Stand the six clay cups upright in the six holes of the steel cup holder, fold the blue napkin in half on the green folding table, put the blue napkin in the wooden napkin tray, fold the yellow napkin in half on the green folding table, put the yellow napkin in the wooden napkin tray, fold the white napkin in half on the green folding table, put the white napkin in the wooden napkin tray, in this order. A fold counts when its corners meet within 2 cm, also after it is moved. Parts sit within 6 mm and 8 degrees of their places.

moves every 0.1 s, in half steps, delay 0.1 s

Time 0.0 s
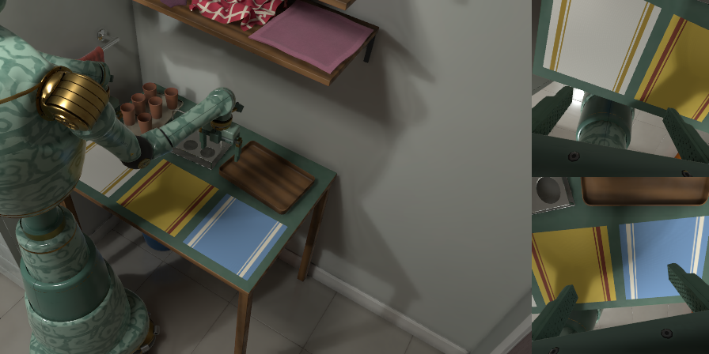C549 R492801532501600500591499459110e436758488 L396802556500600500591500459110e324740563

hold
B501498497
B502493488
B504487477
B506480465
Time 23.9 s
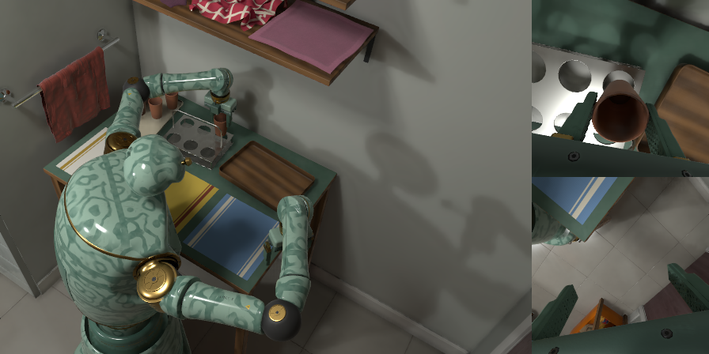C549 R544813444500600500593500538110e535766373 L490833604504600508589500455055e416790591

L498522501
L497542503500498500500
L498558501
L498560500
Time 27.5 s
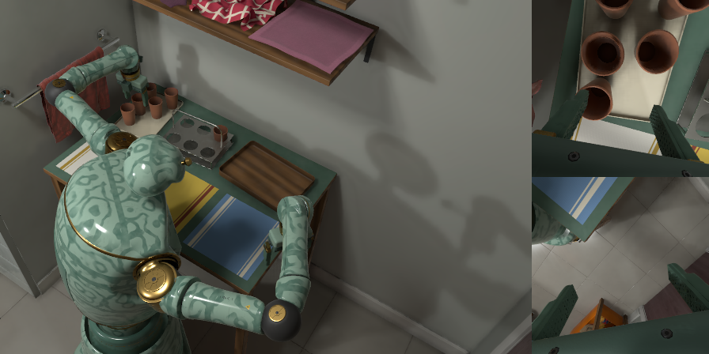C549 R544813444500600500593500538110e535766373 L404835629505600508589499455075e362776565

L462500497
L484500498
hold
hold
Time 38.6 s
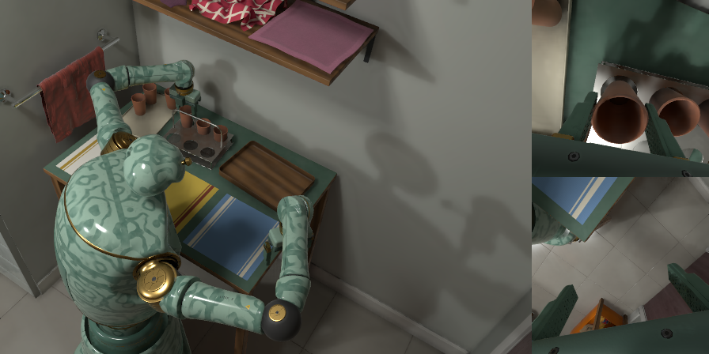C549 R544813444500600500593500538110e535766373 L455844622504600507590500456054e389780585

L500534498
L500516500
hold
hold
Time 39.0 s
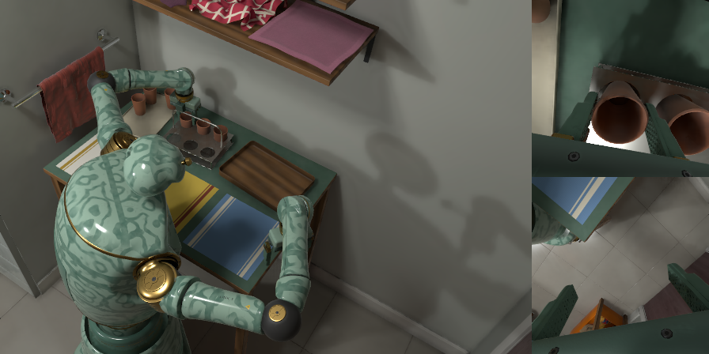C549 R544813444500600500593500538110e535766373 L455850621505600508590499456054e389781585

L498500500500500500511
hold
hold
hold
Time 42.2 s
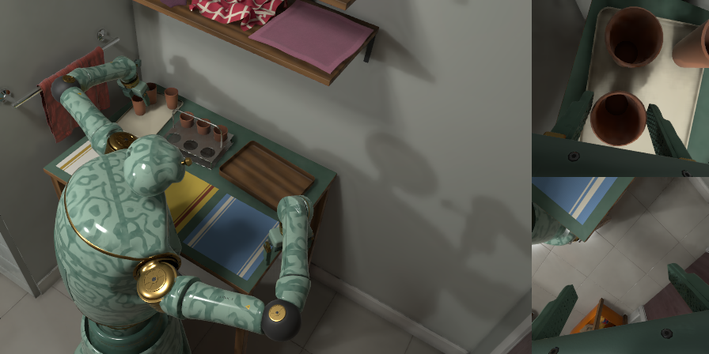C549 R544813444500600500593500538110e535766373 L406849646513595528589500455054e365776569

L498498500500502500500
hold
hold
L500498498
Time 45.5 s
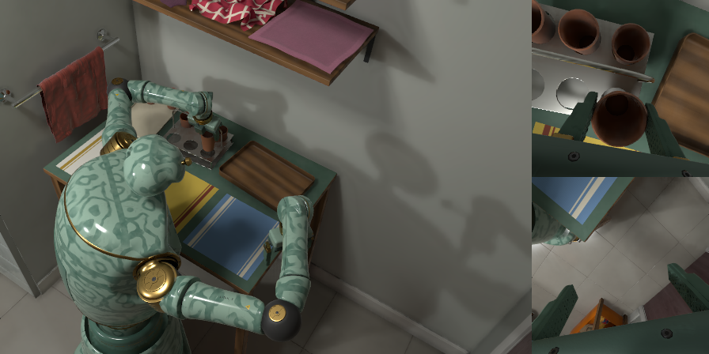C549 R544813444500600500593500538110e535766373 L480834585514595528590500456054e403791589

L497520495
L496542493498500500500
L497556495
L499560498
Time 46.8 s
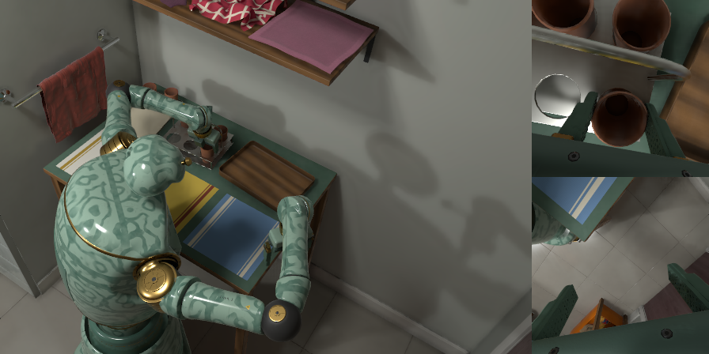C549 R544814444500600500593500538110e535766373 L479849584514595528590500456064e402793589

hold
L500486500
L500466500
L498438500
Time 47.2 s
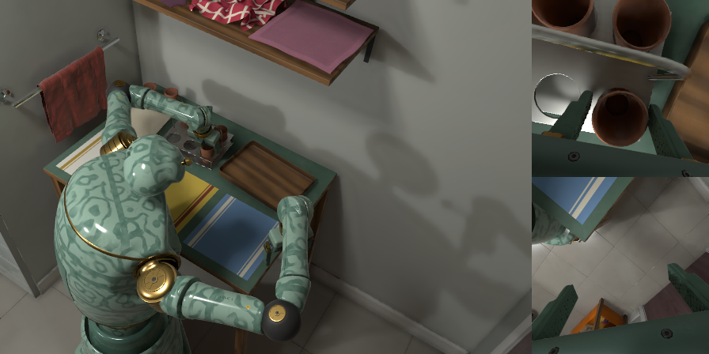C549 R544813444500600500593500538110e535766373 L479849584514595528590500456065e402793589

L498412500
L493402513
L482406533
L466430556500502502500
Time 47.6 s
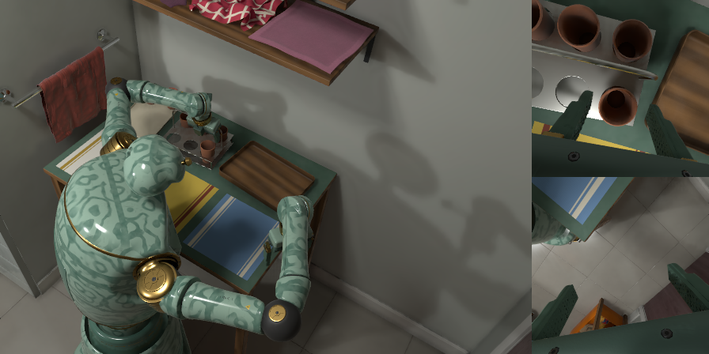C549 R545813444500600500593500538110e535766373 L479832585514595528590499456065e401789589

L453462579500504502500
L445486592500504500503
L443496595500504500500
L443498595500504500503e453468474
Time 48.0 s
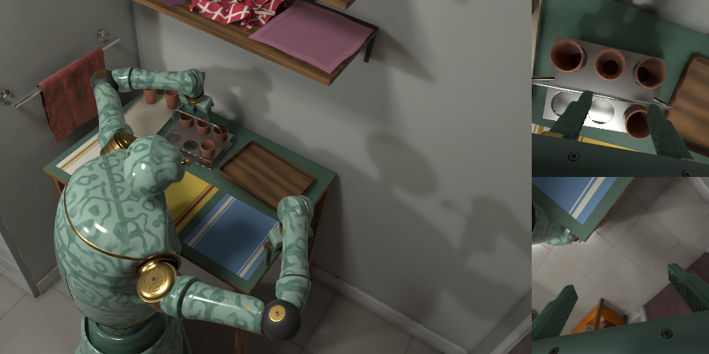C549 R544813444500600500593500538110e535766373 L470823601514595527589500454066e390779585

L443498595502504500500e464482479
L443498593502504500500e477492486
L443498595
L443498595500504500503
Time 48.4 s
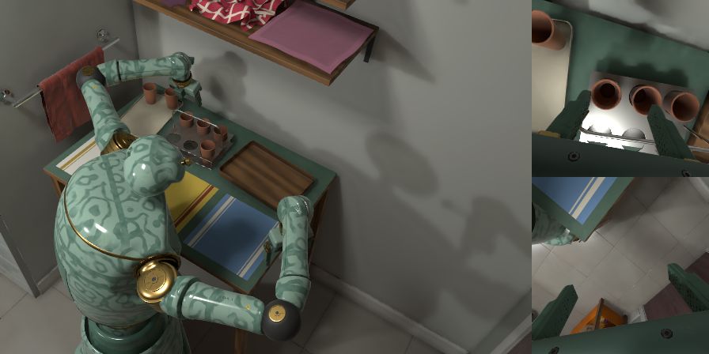C549 R544813444500600500593500538110e535766373 L458822621515595526587500451069e382774581

L443500593
L445500594502504500500
L445500594502504500500
L449514587502504500500
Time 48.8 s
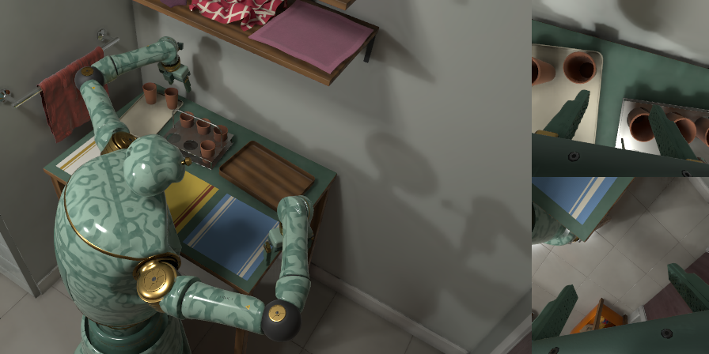C549 R544813444500600500593500538110e535766373 L446822642516595526586499449072e382774581

L459538570
L474554547501502502500
L489556520
L497540503
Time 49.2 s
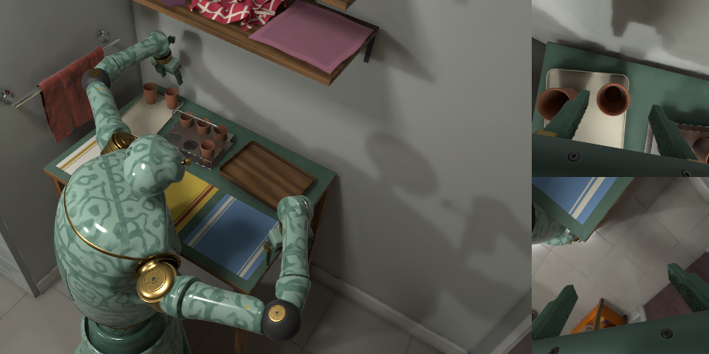C549 R544813444500600500593500538110e535766373 L437829657516595526585500447072e386778584

L500518498500500500500
hold
hold
hold
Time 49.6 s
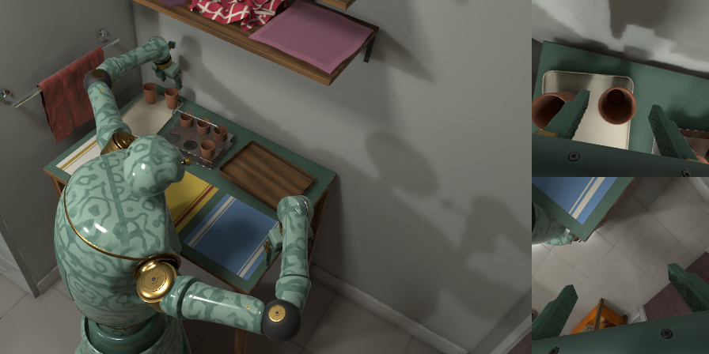C549 R544813444500600500593500538110e535766373 L437834658516595526585500447072e387779584

hold
hold
L500500498
hold
L500498498
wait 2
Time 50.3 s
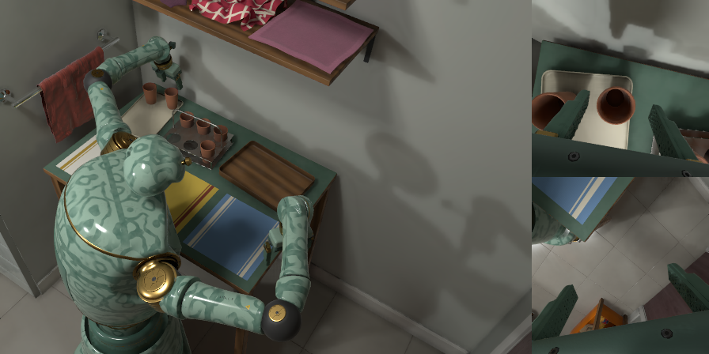C549 R544813444500600500593500538110e535766373 L437834658516595526585500447072e387779584

L498516500
L498534500
L500548500
L500552500
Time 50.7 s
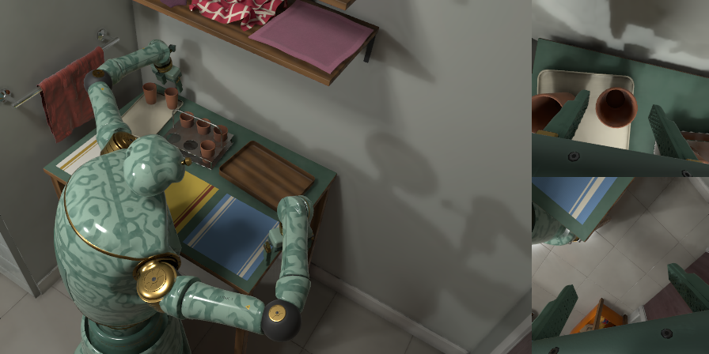C549 R544813444500600500593500538110e535766373 L437841658516595526585500447072e387779584

L498546500
L498534500500500500491
L498520500
L498506500500498500482
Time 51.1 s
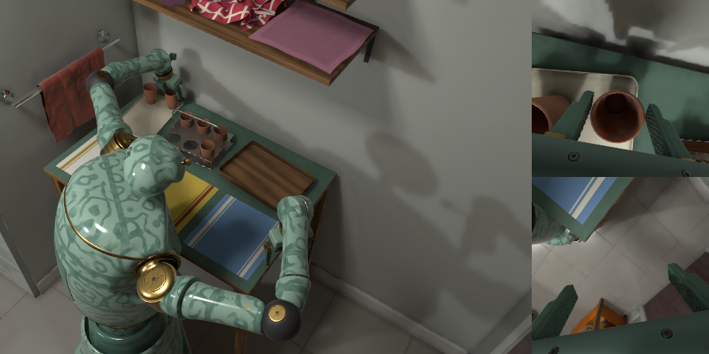C549 R544813444500600500593500538110e535766373 L437848658516595526585500447063e388781585

hold
L500498500500500500500
hold
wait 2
L499476498
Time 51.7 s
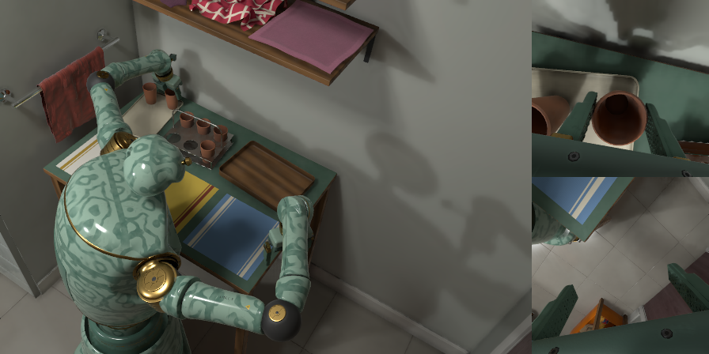C549 R544813444500600500593500538110e535766373 L437849658516595526585500447056e389781585

L499452498
L499424498
L499406494e487494493
L498402475e477484486
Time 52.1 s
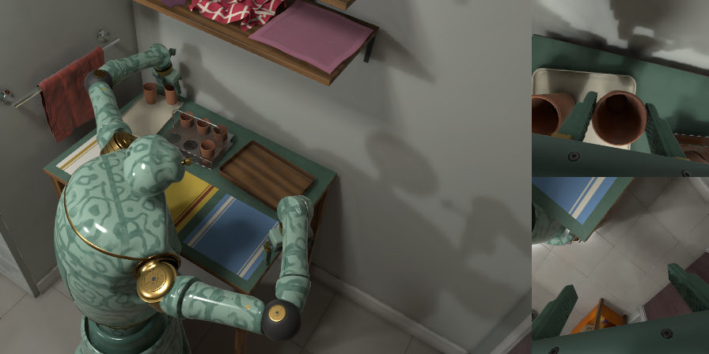C549 R544813444500600500593500538110e535766373 L437840658516595526585500448056e387779584

L493412453e461468474
L489442425500498500500e444456460
L486472402e434456449
L485494390500498500500e435458444
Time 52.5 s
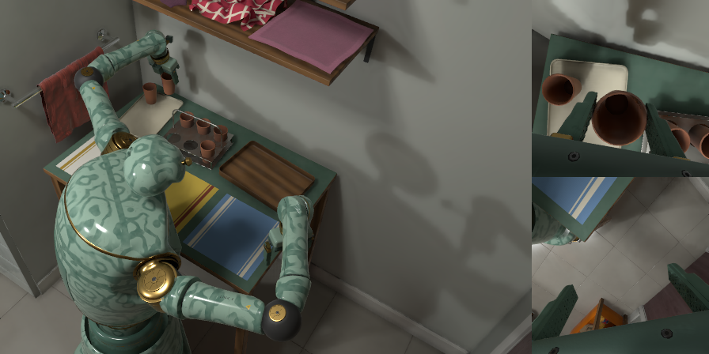C549 R545813444500600500593500538110e535766373 L436822648516595527585501448056e379773579

L485500390498496500500e440462441
L485502388
L489502389498496500500
L509502391498496500500
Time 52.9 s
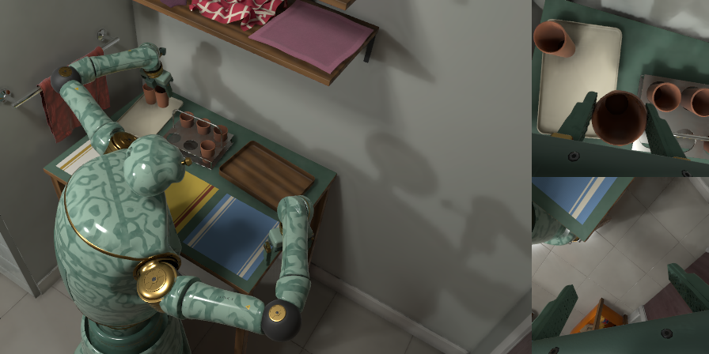C549 R545813444500600500593500538110e535766373 L432821626515595528587501450056e366765567

L533502397498496500500e491478479
L559502413e514488510
L580502432498498500500e542494541
L593502444498496500500e560504561
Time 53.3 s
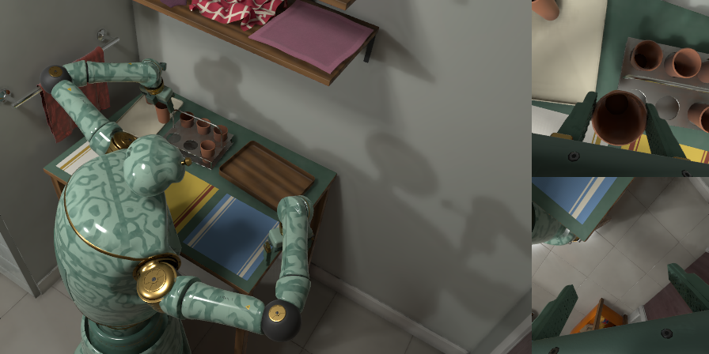C549 R544813444500600500593500538110e535766373 L438821605514595529588501453056e364759562

L597506453499496498500e570516568
L585528462e569528564
L562550472500498498500e555544554
L535554484e535538535
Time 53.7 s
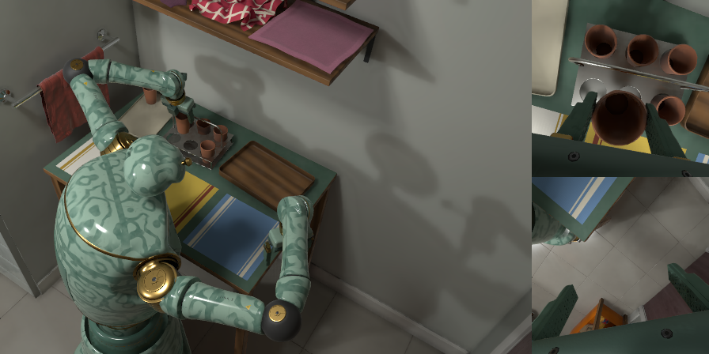C549 R545814444500600500593500538110e535766373 L458824594514595528589500455056e378762575

L512546495
L500528498
hold
hold
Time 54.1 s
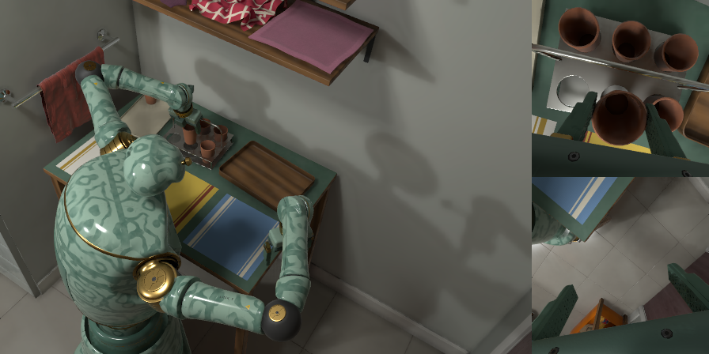C549 R544813444500600500593500538110e535766373 L462834592514595528590500456056e383768580

hold
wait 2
L498498501
hold
hold
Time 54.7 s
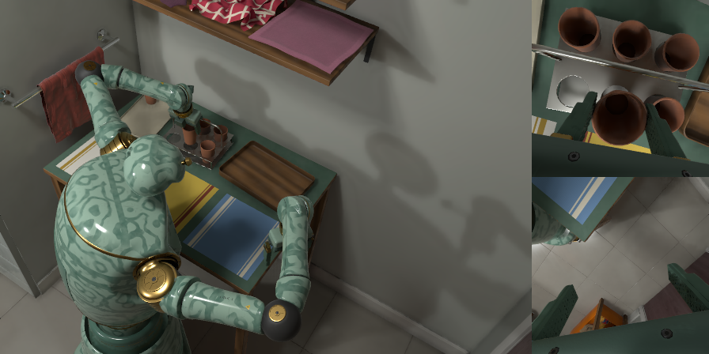C549 R544813444500600500593500538110e535766373 L462834593514595528590500456056e383768580

hold
L499520498
L499542498
L500556498498500500500
L500556498
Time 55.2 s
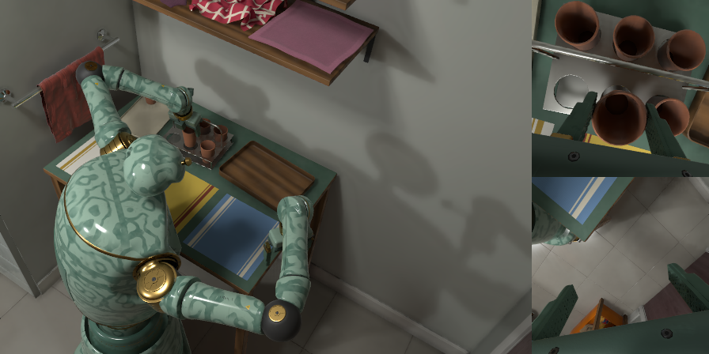C549 R544813444500600500593500538110e535766373 L462838592514595528590500456056e384769581

L500548498
L498532500
L498514500
hold
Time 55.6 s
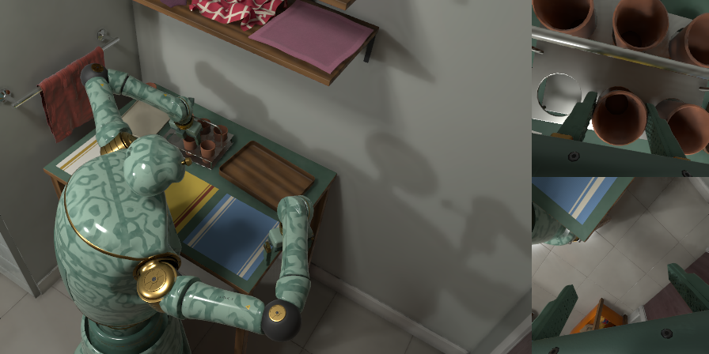C549 R545813444500600500593500538110e535766373 L462849592514595528590500456056e386772583

hold
L500500500500500502510
hold
L500500500500500500500
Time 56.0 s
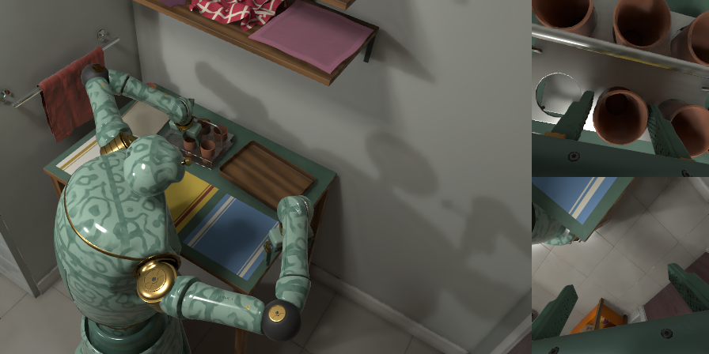C549 R544813444500600500593500538110e535766373 L462849592513595527590500456066e386772583

hold
L498486500
L498464500
L483442502
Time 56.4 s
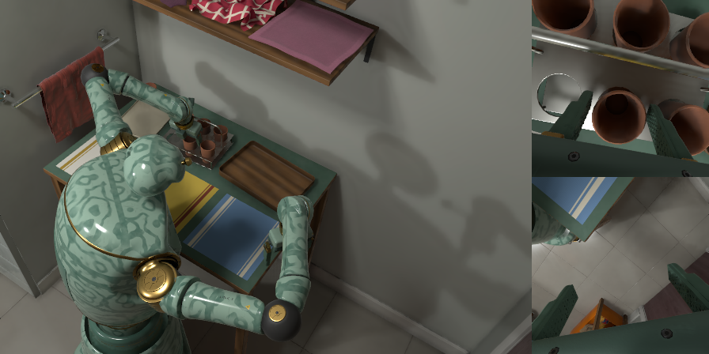C549 R545814444500600500593500538110e535766373 L462847593514595527590500456066e386772583

L459428509e454446460
L432438517500500500504e436438440
L408466524e427444425
L396488531500500500503e429458419
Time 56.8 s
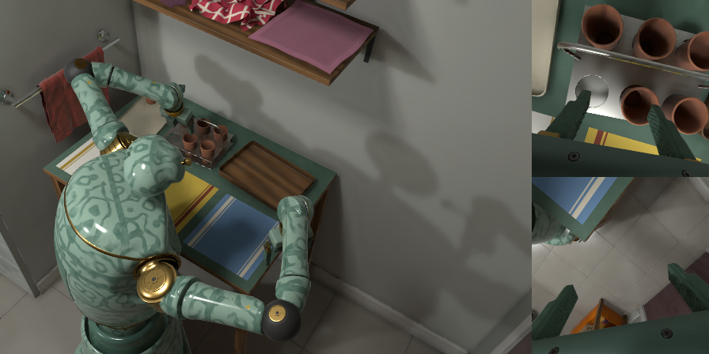C549 R544814444500600500593500538110e535766373 L452835595514595528590500455070e377762575

L392496538e434474423
L404498551e450492441
L418498571e470506468
L438500590500502502500e490516498
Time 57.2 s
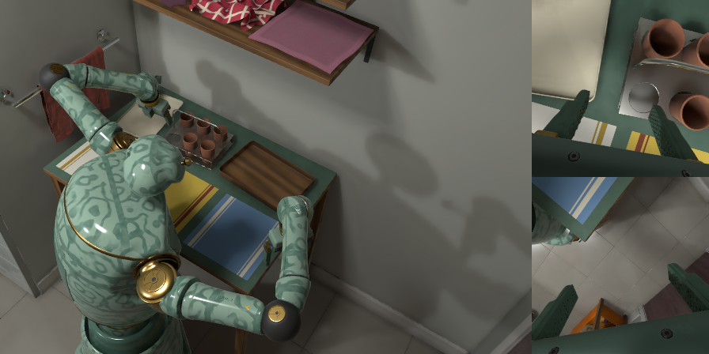C549 R544813444500600500593500538110e535766373 L430834605514595527590499455073e363756559

L457500603e507524524
L470500608e519530540
L476498609e526532545
L478498610e532536549
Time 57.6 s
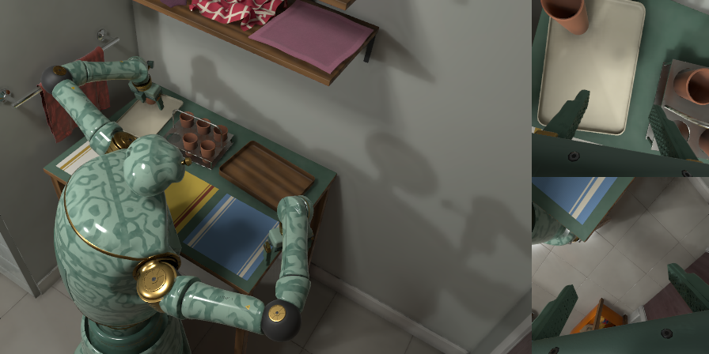C549 R544814444500600500593500538110e535766373 L421834627514595527589499455073e363761562

L478498612e537540552
L478500610
L479500608
L484500593
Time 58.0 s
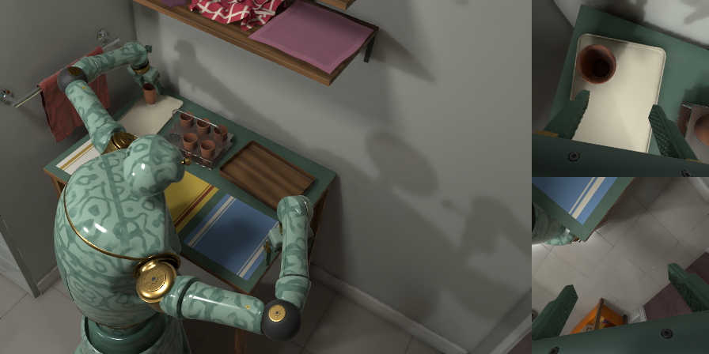C549 R544813444500600500593500538110e535766373 L416834653514595527589499455073e374771575

L489500571
L494500544
L498500518
hold
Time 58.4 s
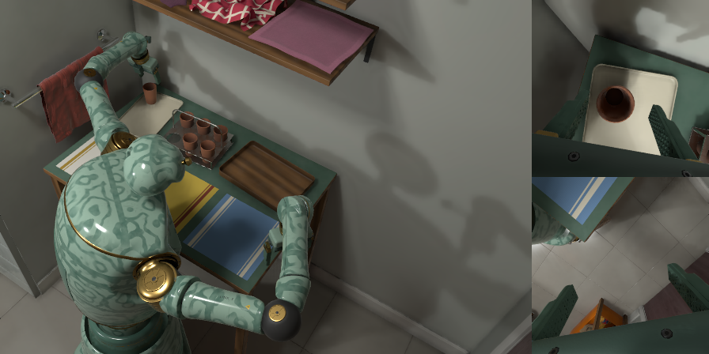C549 R544813444500600500593500538110e535766373 L414834664514595527589500455073e381776581

hold
hold
hold
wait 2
L500500498
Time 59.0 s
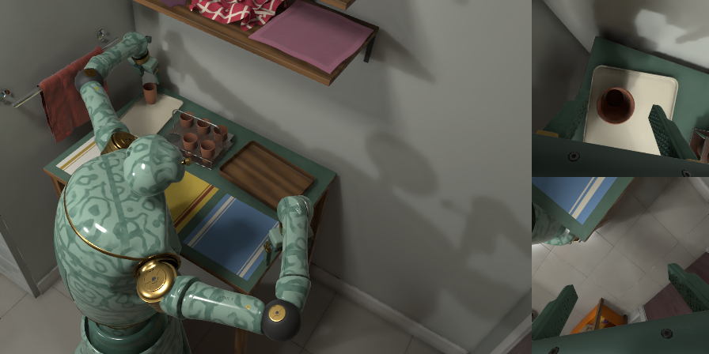C549 R544813444500600500593500538110e535766373 L414834664514595528589500455073e381776581

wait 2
L500498500
L500502500
L500516500
L498534500
L498548500
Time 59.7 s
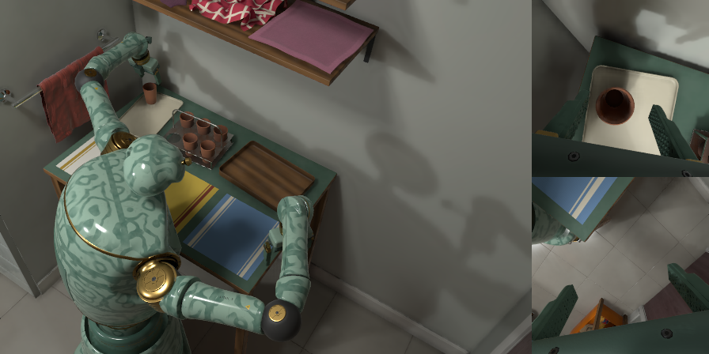C549 R544813444500600500593500538110e535766373 L414836664514595527589500455073e381776581

L498552501
L498548501
L498538500500500500490
L498522500
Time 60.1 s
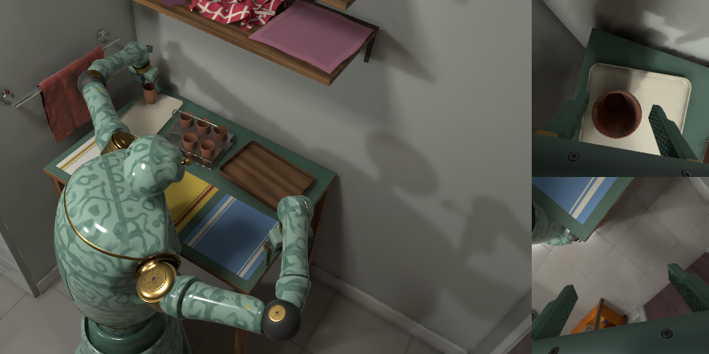C549 R544813444500600500593500538110e535766373 L414846664514595527589500455073e383778582

L498506500500498500483
hold
L500498500500502500500
hold
